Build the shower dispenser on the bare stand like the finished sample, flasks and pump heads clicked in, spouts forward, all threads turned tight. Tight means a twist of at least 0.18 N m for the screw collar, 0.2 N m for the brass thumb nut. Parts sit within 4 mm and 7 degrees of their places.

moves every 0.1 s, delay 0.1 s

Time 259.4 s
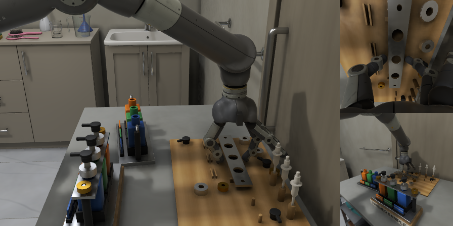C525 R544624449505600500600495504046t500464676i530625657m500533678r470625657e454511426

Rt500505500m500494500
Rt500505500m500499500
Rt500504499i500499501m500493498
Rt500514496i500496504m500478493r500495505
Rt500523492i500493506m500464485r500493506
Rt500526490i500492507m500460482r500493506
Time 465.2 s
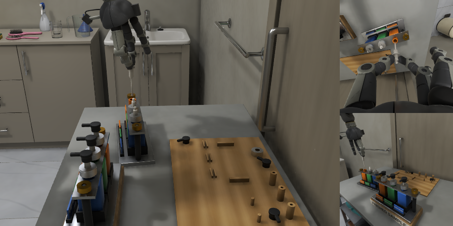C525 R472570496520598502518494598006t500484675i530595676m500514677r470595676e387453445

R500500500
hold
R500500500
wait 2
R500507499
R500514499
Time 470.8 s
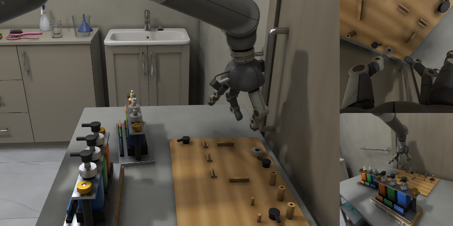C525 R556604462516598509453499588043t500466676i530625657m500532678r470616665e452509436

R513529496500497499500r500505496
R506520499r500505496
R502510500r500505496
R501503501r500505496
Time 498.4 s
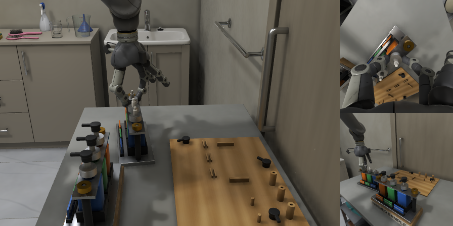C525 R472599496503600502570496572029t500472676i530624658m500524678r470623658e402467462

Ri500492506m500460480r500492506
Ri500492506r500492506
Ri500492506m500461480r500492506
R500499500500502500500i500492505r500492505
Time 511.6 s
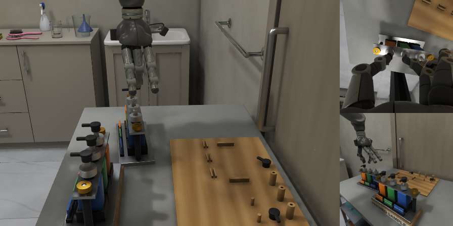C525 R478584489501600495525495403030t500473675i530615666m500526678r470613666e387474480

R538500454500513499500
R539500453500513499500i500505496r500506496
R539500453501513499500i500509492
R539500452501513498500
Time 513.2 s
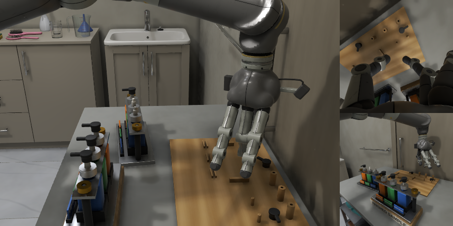C525 R546596407502600494447496416032t500472675i530625657m500527678r470623659e450511444

R526546470500509497500
R516536482500505498500
R508527492500502498500
R504515498
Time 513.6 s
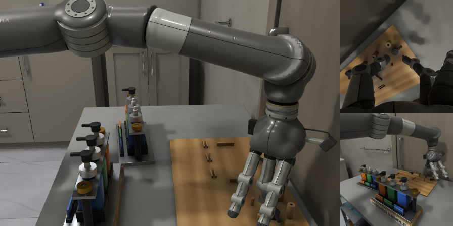C525 R556615395502600494437497422032t500472675i530625657m500527678r470622659e459532425

R502506501
R501502500
R500501500
hold
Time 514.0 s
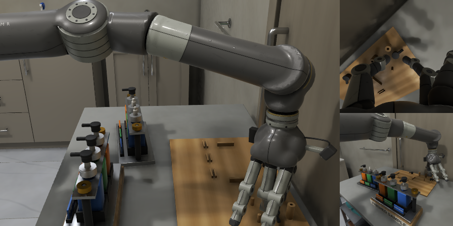C525 R556618394504600494437497422032t500472675i530625657m500527678r470622659e459534424

R500500501
hold
hold
hold
R501507500r500502498
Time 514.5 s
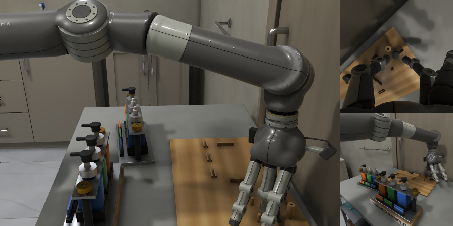C525 R556618395504600494437497422032t500472675i530625657m500527678r470622659e459534424

R501514500t500503499i500498502m500494498r500501499
R501515499t500499500i500499500m500499500r500502498
R501509499t500505499i500498502m500492498r500501499
R500505499t500499501i500501499m500502501r500505496
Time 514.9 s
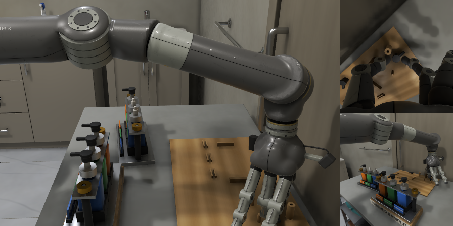C525 R557623395504600494437497422029t500472675i530623659m500524677r470621660e460537423

Ri500504496
Ri500503497r500504497
hold
Rt500504500m500497500
Rt500505500m500496500
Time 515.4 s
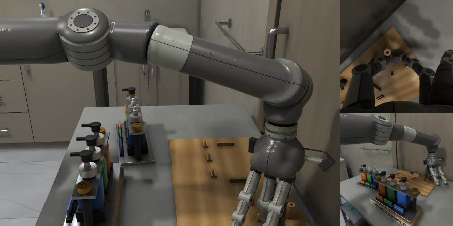C525 R557624395504600494437498422030t500472676i530622660m500525678r470625656e460538422

Rt500505500m500496500
Rt500505500m500496500
Rt500505500m500496500
Rt500501500m500499500
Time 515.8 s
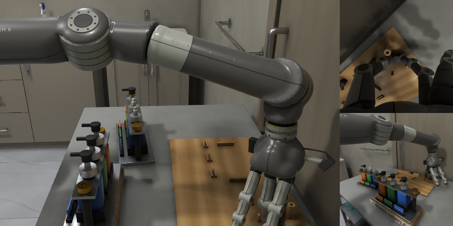C525 R557624395504600494437498422021t500477676i530622660m500521678r470624658e460538422

Rt500504498i500502498m500493497r500499500
Rt500508497i500498502m500487495r500496504
R500499500t500511495i500494505m500483493r500492506
R500496500i500492506m500484494r500492506
R500492500t500511496i500492506m500484494r500492506
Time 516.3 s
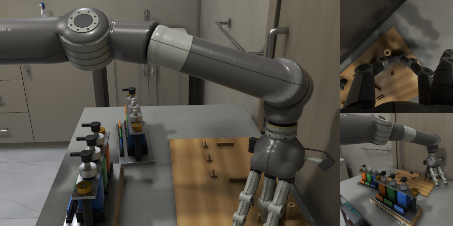C525 R557624395504600494437497422018t500478676i530619662m500520677r470619662e460538422

R499488500i500493505r500492505
R499486500i500493505r500492505
R500490500i500494504r500492505
Rr500492505
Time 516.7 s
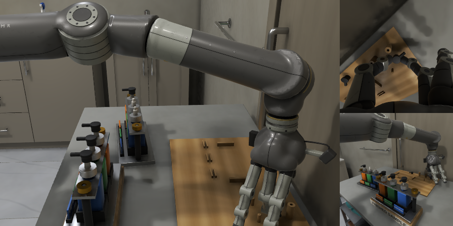C525 R557619395504600494437498422018t500479675i530610669m500520677r470608670e459535423

Ri500499501r500492504
Ri500499501r500495502
R499499501t500514495i500500499m500478491
R497493503500496500500t500526488i500504497m500461479r500501499
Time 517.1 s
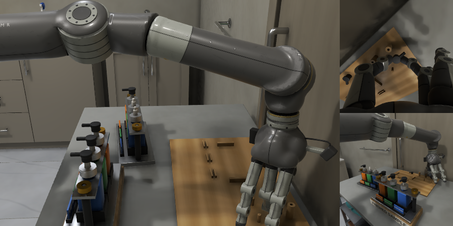C525 R557618395504600494437498422018t500479675i530607671m500520677r470599675e459535423

R494485506500490500500t500538479i500504497m500446463r500501500
R488471513500479500500t500538478i500505496r500498501
R481461519500469500500i500504497m500446462r500496502e486454534
R476455525500461500500
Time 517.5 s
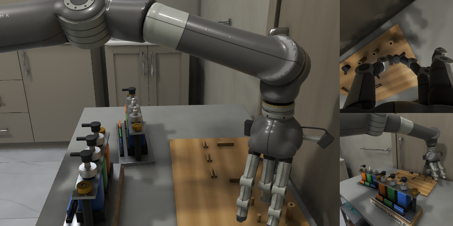C525 R554611397505600495451498413016t500480675i530605672m500519677r470599674e457525430

R472453528499456501500i500504497r500497501
R470455530499452501500
R469463531500449501500
R468474533500447501500
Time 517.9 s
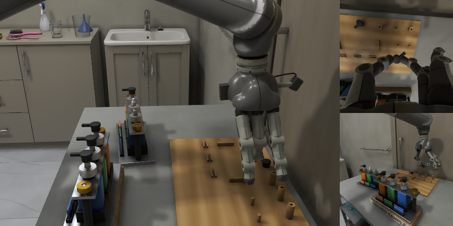C525 R542592409508600498515497401015t500481675i530602674m500519677r470595676e446500443

R468487533499447501500
R468495533499447501500e477470501
R469499532500447502500
R469500532500447502500
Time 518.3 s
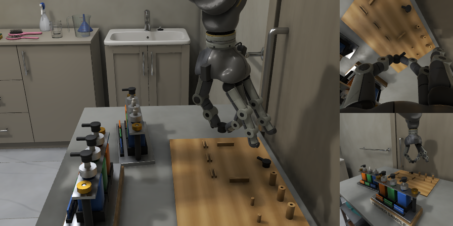C525 R528585424507600504582496443015t500481675i530602674m500519677r470595676e433482444

R469500532500447501500
R469499533500447500500
R469499533500448501500
R469500532500448501500e486488498
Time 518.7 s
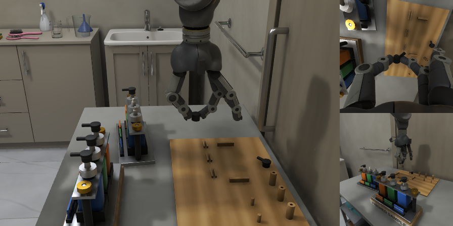C525 R514585439502600507598496521015t500481675i530602674m500519677r470595676e425472441

R470500532500448501500e486489500
R469500534500447501500e487490499
R469500533500447501500e488491499
R469500532500448501500
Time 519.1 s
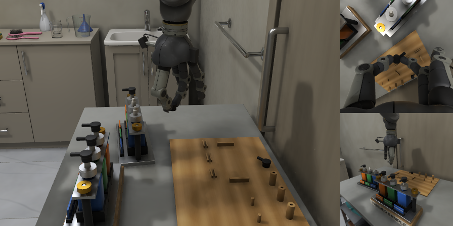C525 R501585454496600506552497586015t500481675i530602674m500519677r470595676e418466440

R469499533500448500500
R468500534500448500500
R468500533500448500500
R471500530500452501500
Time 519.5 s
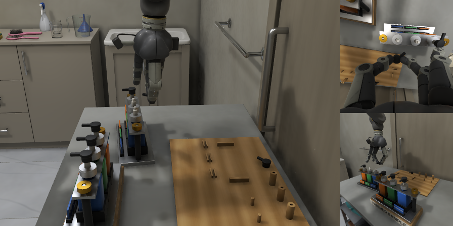C525 R487585468493600501473498596015t500481675i530602674m500519677r470595676e413462440

R476499526500459501500
R482500519500470501500e493498505
R490500510500483500500
R496500504500493500500
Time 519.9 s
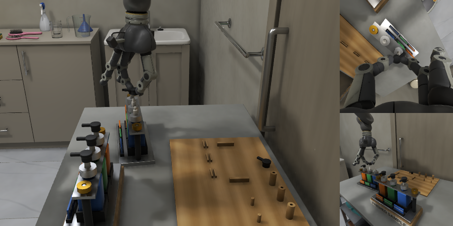C525 R476585480494600496422498562015t500481675i530602674m500519677r470595676e409461441

R499500501
hold
hold
hold
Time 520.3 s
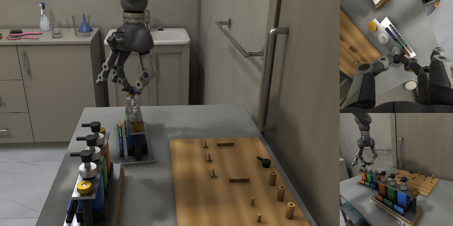C525 R475585481494600496418498557015t500481675i530602674m500519677r470595676e409461441

hold
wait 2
R500500500500499500500
hold
hold
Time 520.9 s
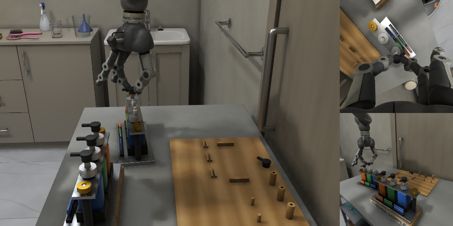C525 R475585481494600496417497556015t500481675i530602674m500519677r470595676e409461441

R500505498501501501500
R501510497502501502500
R501511498502501502500
R500509500
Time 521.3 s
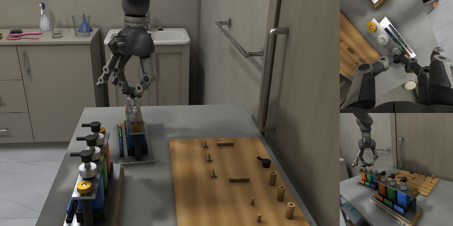C525 R475588480492600497418495557015t500481675i530602674m500519677r470595676e410461441

R499506500
R500504500
hold
hold
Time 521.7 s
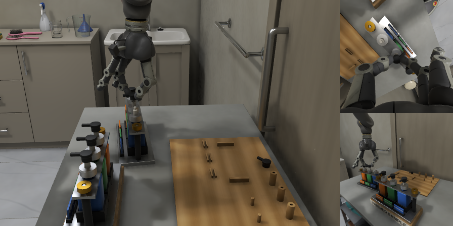C525 R475589480492600498418494558015t500481674i530602674m500519677r470595676e412462441

R499506500t500536480i500506496
R500509500
R500511500
R499512500
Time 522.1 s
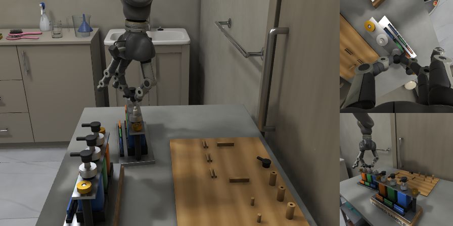C525 R475590480492600498418494558015t500481674i530602674m500520677r470595676e412463441

R499513500
R499511500
hold
hold
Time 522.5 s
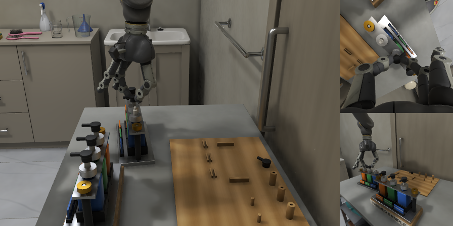C525 R475591480492600498418495557015t500481674i530603674m500520677r470595676e413463442

R499507500
R499504500
R500503500
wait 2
R500501500
R500498500
